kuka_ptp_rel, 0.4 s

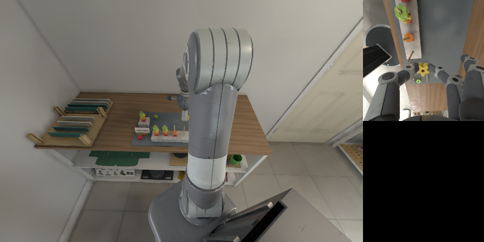R joints 32 14 5 115 -18 59 0, 467 -218 181, 0 -1 -100, 75 -67 1, 16, tips 0 -22 176, 30 98 175, 0 18 178, -30 97 175. Torso joints 703. Base. Head -33 49. Camera 5 114 789, 55 -36 -75, -55 -84 0

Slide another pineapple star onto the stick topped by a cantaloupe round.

PTP_REL {A1 -4.53, A2 -4.53, A3 3.10, A4 3.40, A5 -0.32, A6 1.23, A7 1.60}
GRIP(1.4)
SET_thumb({thumb_x 0.0, thumb_y -1.6, thumb_z -0.1})
SET_index({index_x 0.0, index_y -1.0, index_z -0.3})
SET_middle({middle_x 0.0, middle_y 3.2, middle_z 1.2})
SET_ring({ring_x 0.0, ring_y -1.2, ring_z 0.9})
